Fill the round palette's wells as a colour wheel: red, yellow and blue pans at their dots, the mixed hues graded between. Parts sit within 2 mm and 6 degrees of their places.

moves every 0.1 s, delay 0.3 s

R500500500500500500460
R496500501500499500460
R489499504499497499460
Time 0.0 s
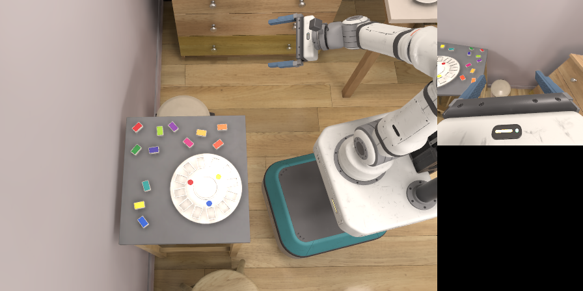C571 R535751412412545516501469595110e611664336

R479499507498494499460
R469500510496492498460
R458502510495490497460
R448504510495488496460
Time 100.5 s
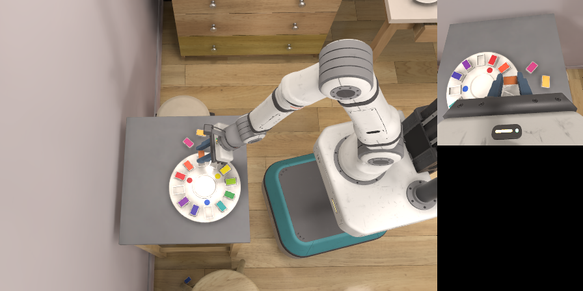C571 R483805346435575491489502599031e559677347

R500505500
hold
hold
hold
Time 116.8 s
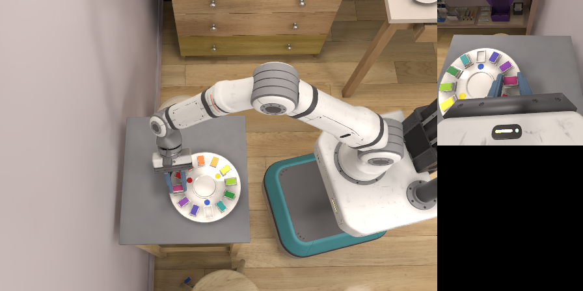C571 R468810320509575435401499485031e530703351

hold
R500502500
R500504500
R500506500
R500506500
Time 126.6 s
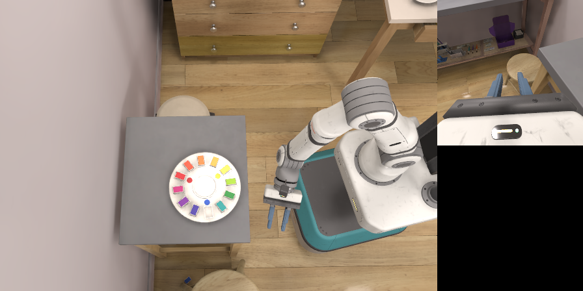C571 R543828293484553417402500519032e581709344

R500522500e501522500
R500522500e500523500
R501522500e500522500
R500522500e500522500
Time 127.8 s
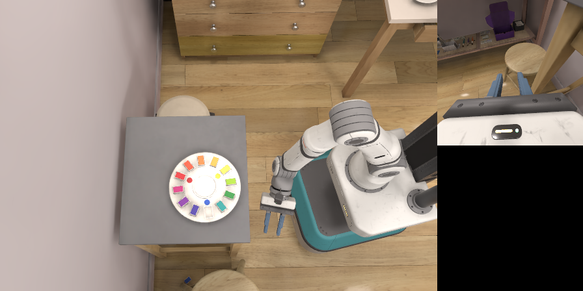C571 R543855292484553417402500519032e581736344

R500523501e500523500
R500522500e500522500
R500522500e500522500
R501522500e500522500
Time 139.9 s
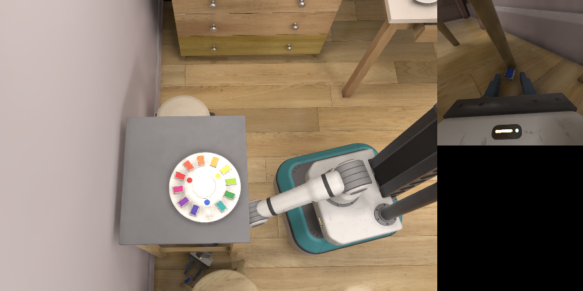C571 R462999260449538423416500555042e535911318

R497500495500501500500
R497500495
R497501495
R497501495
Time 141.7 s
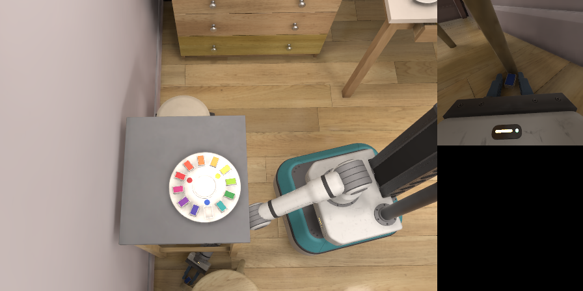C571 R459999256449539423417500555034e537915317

hold
R500500500500500500495
hold
R500500500500500500495
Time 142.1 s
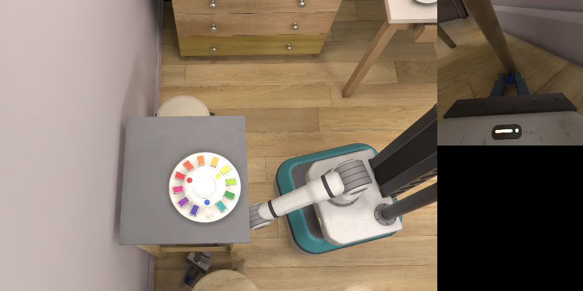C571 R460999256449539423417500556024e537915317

hold
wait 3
R501499502
R503498504
R504496508
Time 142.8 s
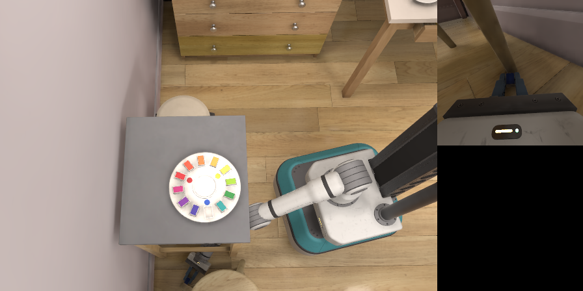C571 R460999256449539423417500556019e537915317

R506496511
R509495516500499500500
R512496521
R515497527
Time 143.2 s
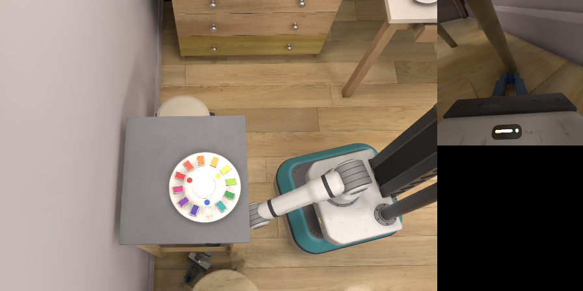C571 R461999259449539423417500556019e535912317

R518498529
R519498531499501500500
R519498531
R519499531499502500500
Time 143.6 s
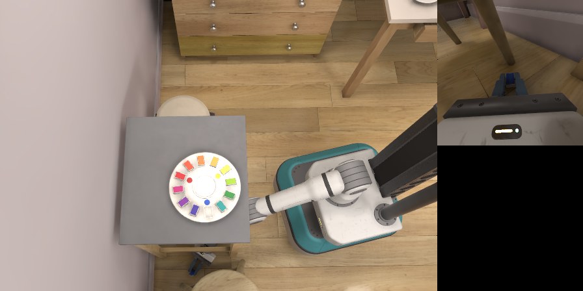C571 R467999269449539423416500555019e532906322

R519499531500502501500
R520500530500502501500
R519499531500502500500
R519498530500502500500
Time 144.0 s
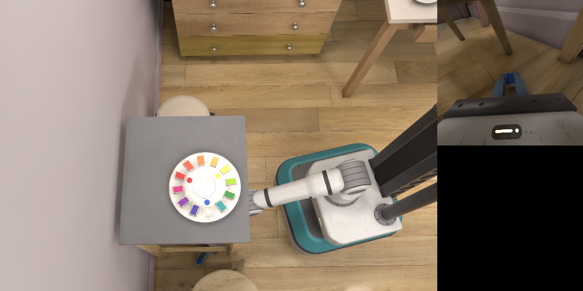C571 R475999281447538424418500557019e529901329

R519497531500502500500
R519497531
R518496530499502500500
R516496526
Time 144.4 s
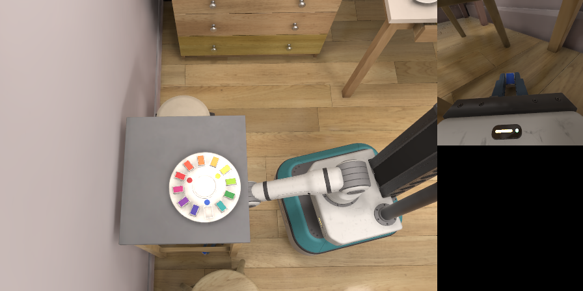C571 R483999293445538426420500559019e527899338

R514496522500501500500
R511496517500501500500
R508497513
R505499508
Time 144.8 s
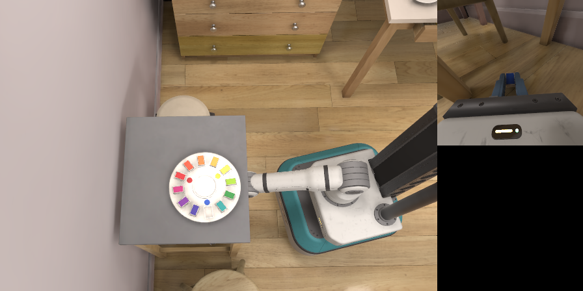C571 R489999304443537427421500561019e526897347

R502499505
hold
hold
hold
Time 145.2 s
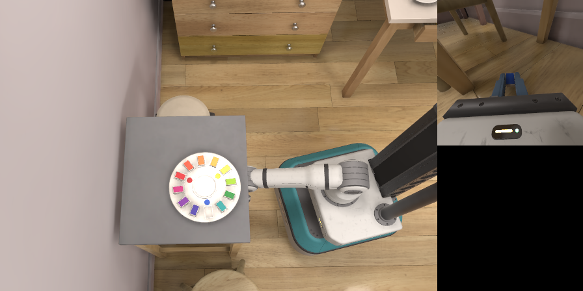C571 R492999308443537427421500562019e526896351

B495500500
B484500500
B473500500
B470500500
B479500500
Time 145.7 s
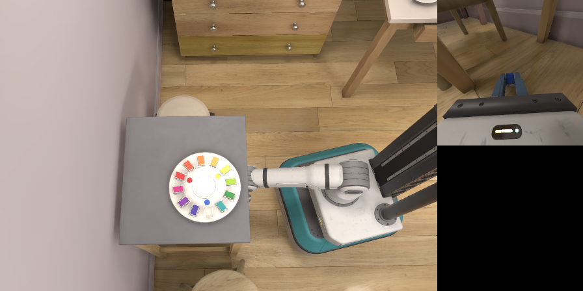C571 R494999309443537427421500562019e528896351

hold
R500501500
hold
hold
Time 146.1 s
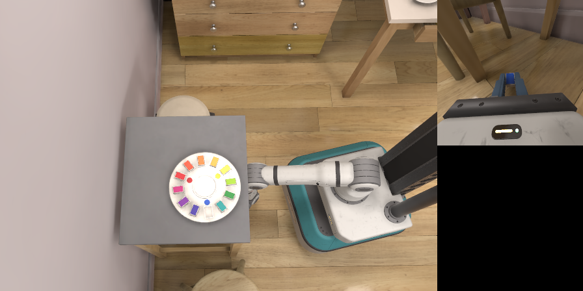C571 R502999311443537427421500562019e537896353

hold
R502494501
R505487503500501500500
R508477505499502501500
R510469506499502501500
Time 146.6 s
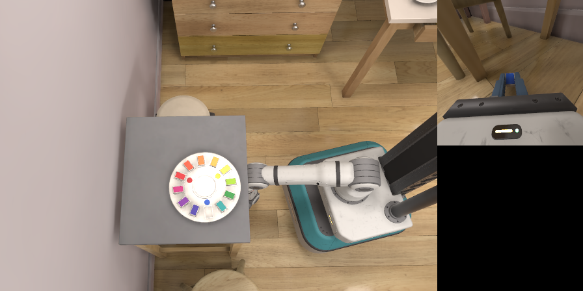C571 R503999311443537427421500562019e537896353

R511459506499502501500
R511452505
R511449504
R509448502
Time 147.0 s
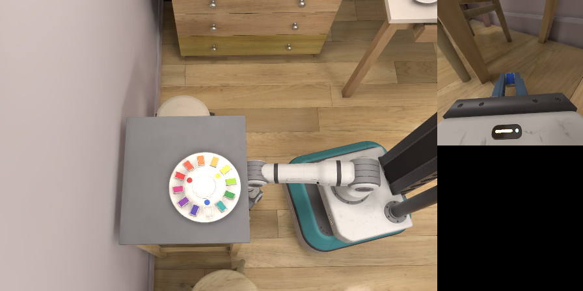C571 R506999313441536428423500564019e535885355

R507447501
R506447500
R507448499
R510449497500498500500
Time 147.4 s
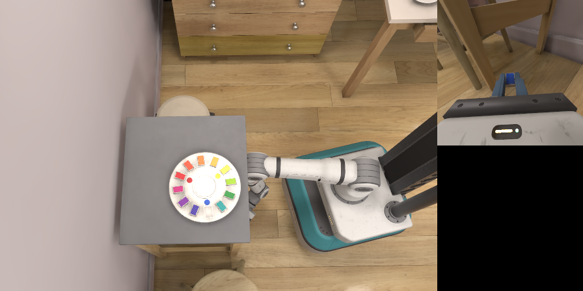C571 R510981314440536429423500564019e534865357

R514450494500495499500
R517450491501493499500
R519452489501492499500
R520452487501492499500
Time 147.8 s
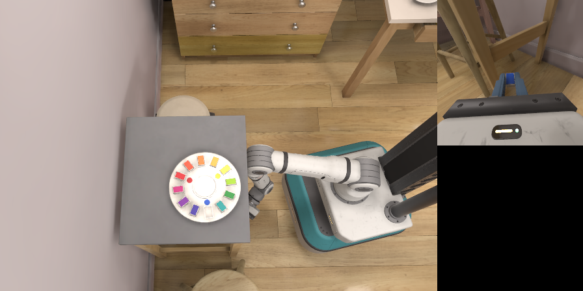C571 R514960314441536428422500563019e538844357

R520452487501491499500
R520452487501491499500
R519452487501491499500
R519452485500491500500
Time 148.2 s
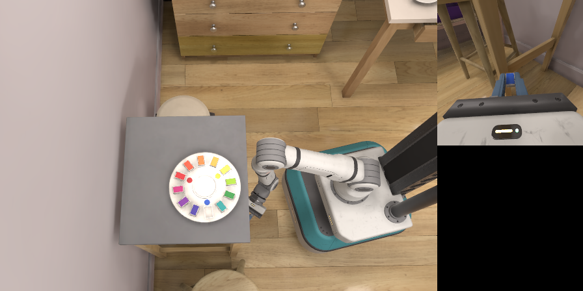C571 R522941309450539423416500555019e547823354

R519453484501490500500
R519455483501490499500
R517459484501491499500
R515465486500492500500
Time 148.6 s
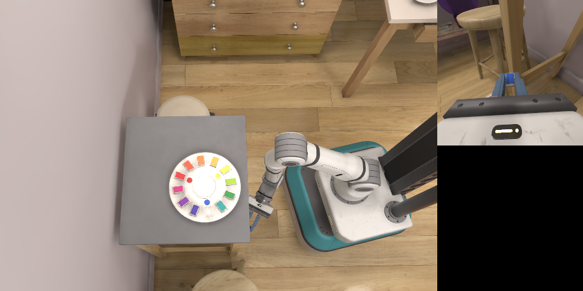C571 R530922304460540418410500544019e562803351

R511473490500494500500
R508480492500495500500
R505488495
R503493497500498500500
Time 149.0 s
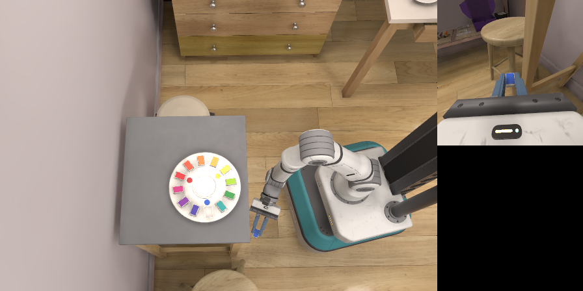C571 R536906298470542414406500533019e577791348

hold
hold
hold
hold
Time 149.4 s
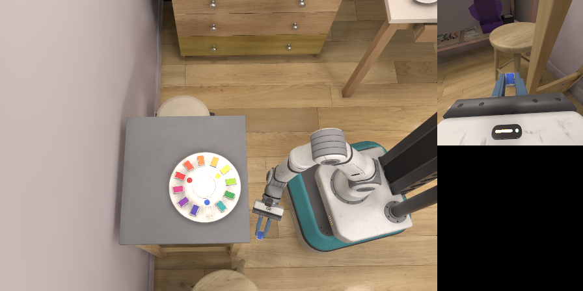C571 R538901296473542413404500529019e581788347

R500498500
R500495500e501495500
R500491500e500491500
R500488500e498487500
R500485500e499485500
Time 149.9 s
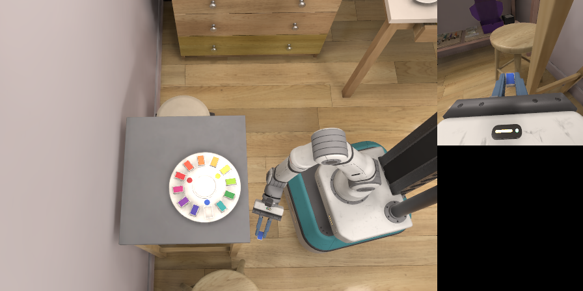C571 R538901296474542413404500529019e581787347

R500482500e499481500
R500478500e501478500
R500475500e503476500
R500472500e507474500
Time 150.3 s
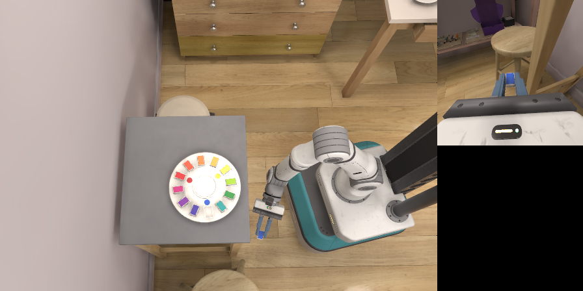C571 R538895296474542413404500529019e581782347

R500475500e504476500
R500478500e500478500
R500479500e499478500
R500477500e500477500
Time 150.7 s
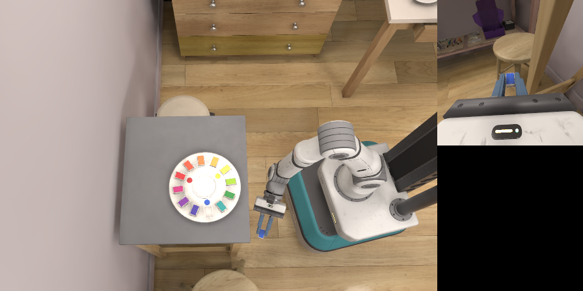C571 R538884296474542413404500529019e583772347

R500477500e500477500
R500477500e500477500
R500477500e501477500
R500478500e500478500
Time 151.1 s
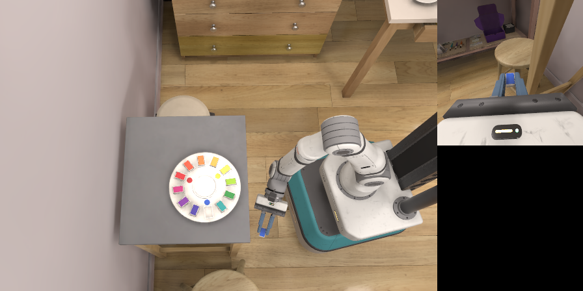C571 R538876296474542413404500529019e583763347

R500479500e499479500
R500479500e498479500
R500477500e500477500
R500478500e500477500
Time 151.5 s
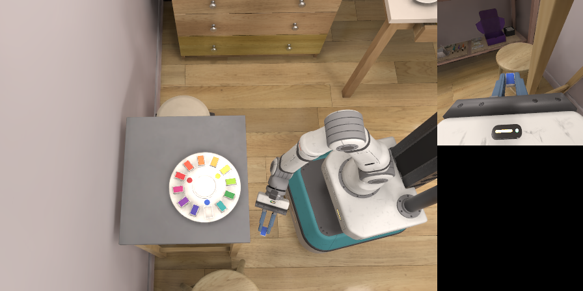C571 R538867296474542413404500529019e583754347

R500478500e500478500
R500479500e499478500
R500478500e499478500
R500477500e501477500
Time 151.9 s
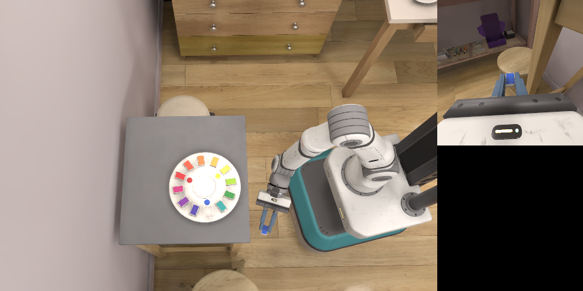C571 R538858296474542413404500529019e583745347

R500477500e502477500
R501479500e500479500
R500480500e499479500
R500479500e499479500
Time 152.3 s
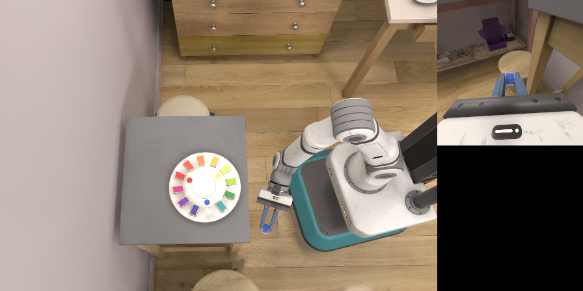C571 R538849296474542413404500529019e583736347

R500477500e501477500
R500477500e501477500
R500478500e500478500
R500479500e498479500
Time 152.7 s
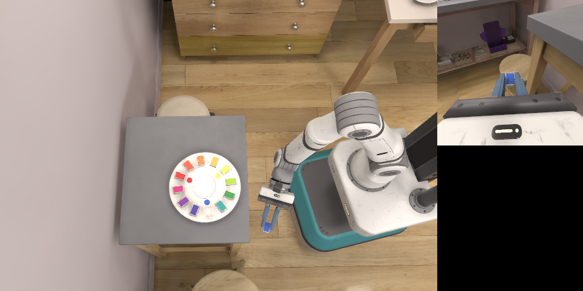C571 R538840296474542413404500529019e583728347

R500478500e499478500
R500477501e500477500
R500477501e501477500
R500478500e500478500
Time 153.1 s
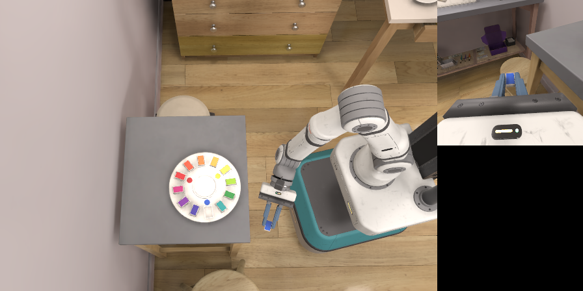C571 R538832296474542413404500529019e583719347

R500478500e500478500
R500479500e499478500
R500478500e500478500
R500478500e500478500
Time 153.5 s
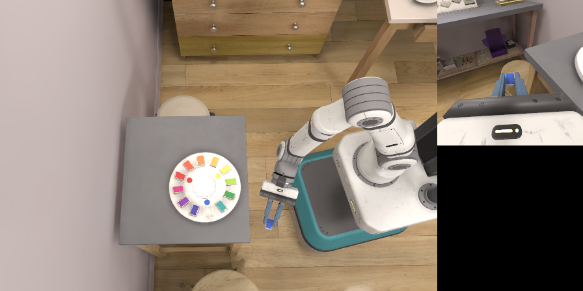C571 R538823296474542413404500529019e583710347

R500477500e501477500
R500478500e500478500
R500479500e500478500
R500479500e500479500
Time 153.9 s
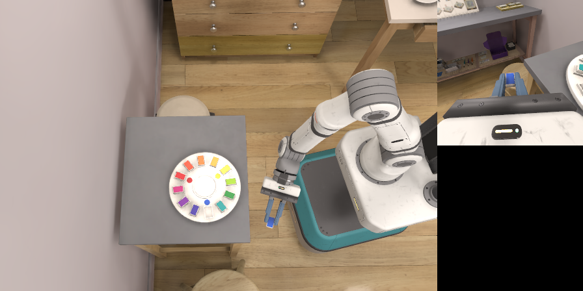C571 R538814296474542413404500529019e583701347

R500480500e499480500
R500483500e496481500
R500487500e493484500
R500491500e495489500
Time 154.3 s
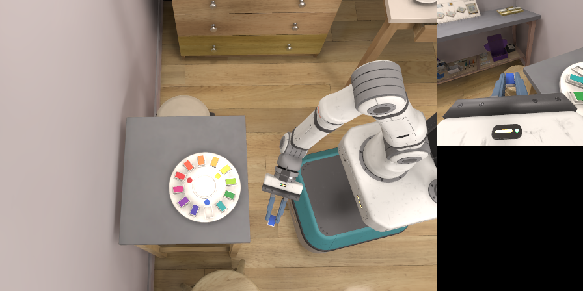C571 R538806296474542413404500529019e583693347

R501494500e498493500
hold
hold
hold
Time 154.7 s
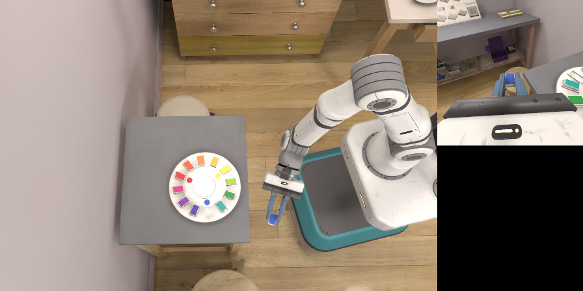C571 R538802296474542413404500529019e580688347

R496499499500502500500
R491499497500505500500
R483500494500509500500
R478501493499512501500
R472503493499515501500
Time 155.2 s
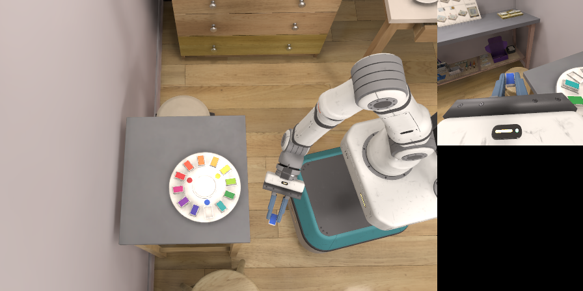C571 R537802295472542414405500531019e581688346

R469506493499517501500
R467508494499519501500
R468510496499519501500
R473512499499517501500
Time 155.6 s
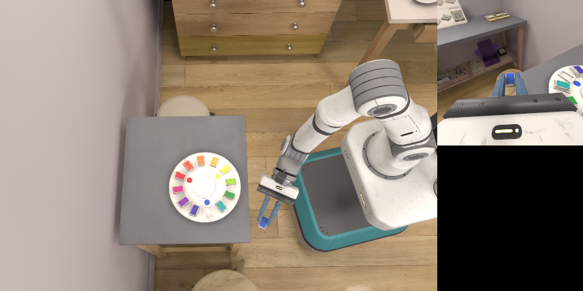C571 R528802293457541419412500547019e578690342

R478513500500515501500
R484512501500511501500
R488509501500508501500
R493506501500505501500
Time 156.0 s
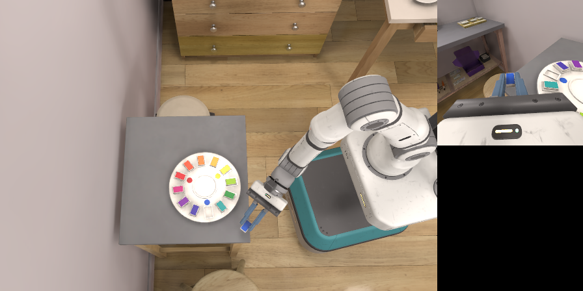C571 R516807291439539431425500566019e573695335

R496503500500503500500
hold
R499500500500501500500
hold
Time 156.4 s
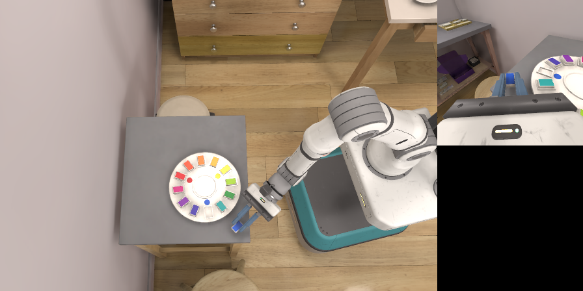C571 R511810291432538438433499574019e570697332

hold
hold
R500500500
R500502500
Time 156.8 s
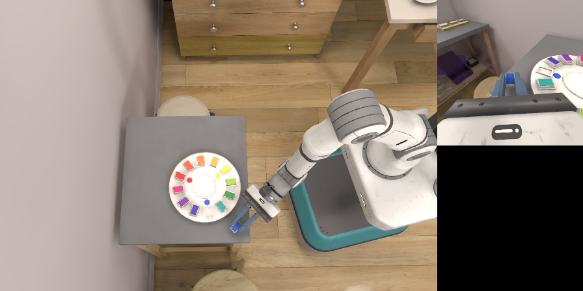C571 R511810291431538439433499575019e570697332

R500504500
R500506500
R500506500
R500506500
R500506500
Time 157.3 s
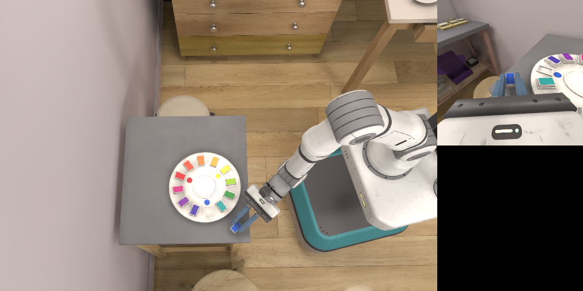C571 R511812291431538439433499575019e569699332

R500505500
R500505500
R500504500
hold
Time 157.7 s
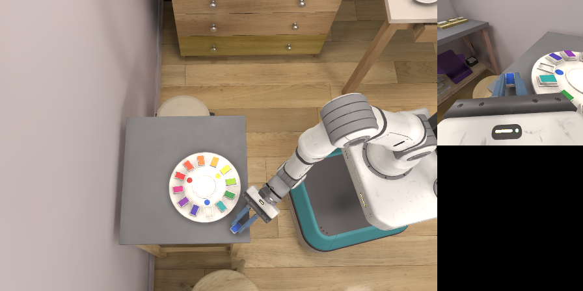C571 R511814291431538439433499575019e567701331

R500501500
hold
R500501500
R500501500
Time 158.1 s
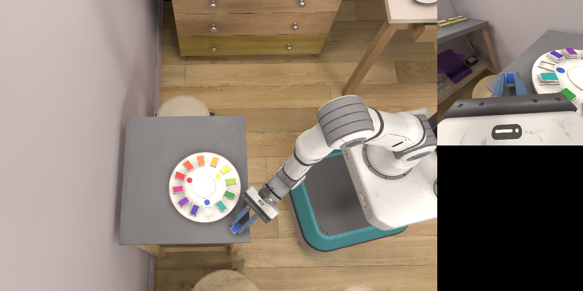C571 R511816291431538439433499575019e566702331

hold
hold
R500501500
hold
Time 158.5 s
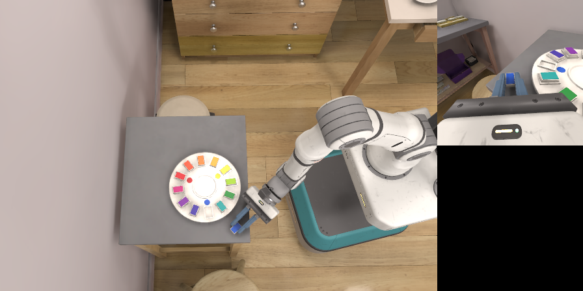C571 R511816291431538439433499575019e565702331

R500500500
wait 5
R500500500500500500512
hold
hold
hold
R501499500
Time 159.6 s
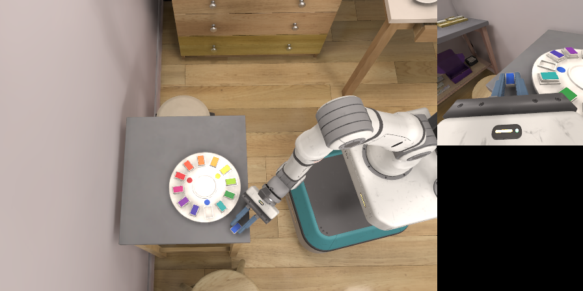C571 R511816291431538439433499575030e565702331

hold
hold
hold
R499494500501500498500
R499488500504500495500
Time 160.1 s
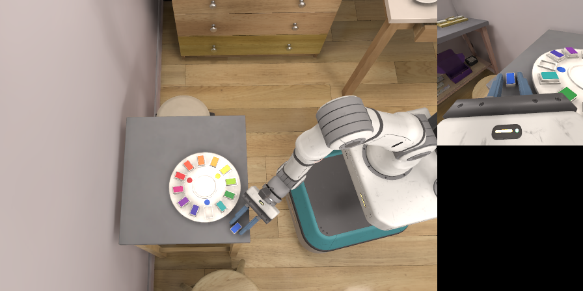C571 R511816291431538439433499575031e566702331

R500481499507499492500
R500479499510499489500
R499483499511500487500
R500489499512500487500
R500496499511500487500
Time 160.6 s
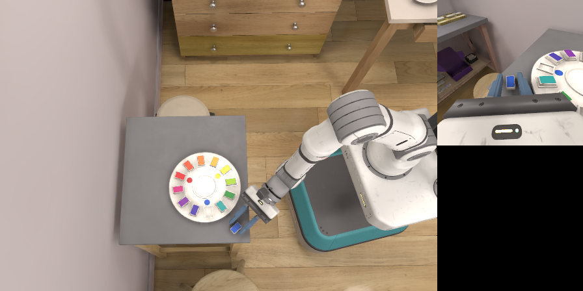C571 R511811291435547441433500574031e576693333

R500500499510500488500
R500505500508500491500
R499508500507500494500
R500509500
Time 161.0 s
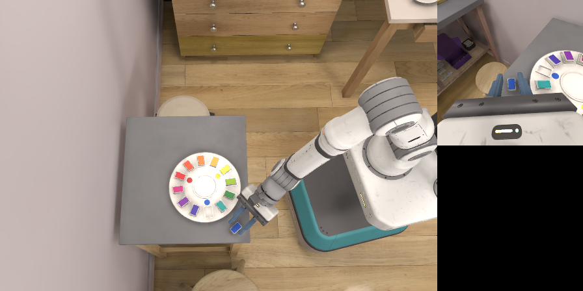C571 R511807291445566450433500574031e586687333

R500507500
R501505500
R500503500
hold
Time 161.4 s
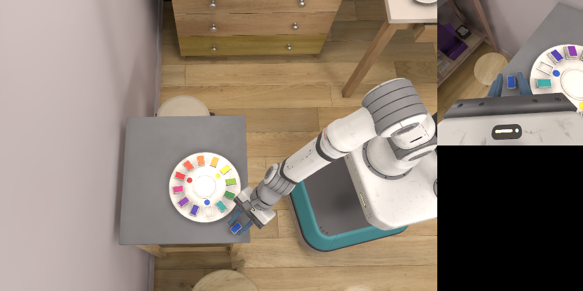C571 R510810291450574455433500574031e585687332

hold
hold
R500504500
R499508500
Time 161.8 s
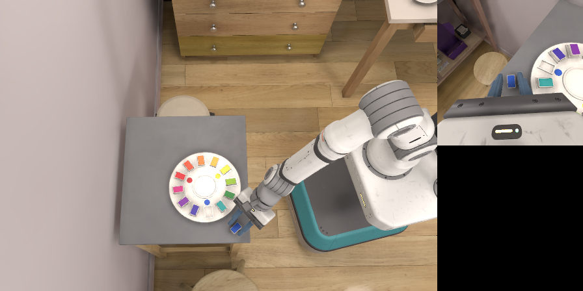C571 R510811291450574455433500574031e584688332

R499511500
R499510500
R500508500
R500505500
hold
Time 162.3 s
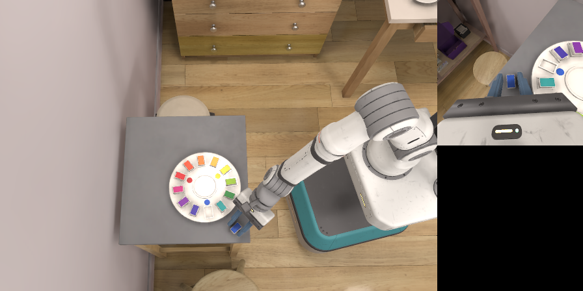C571 R510814291450574455433500574031e581690331

hold
hold
R500500500500500499483
hold
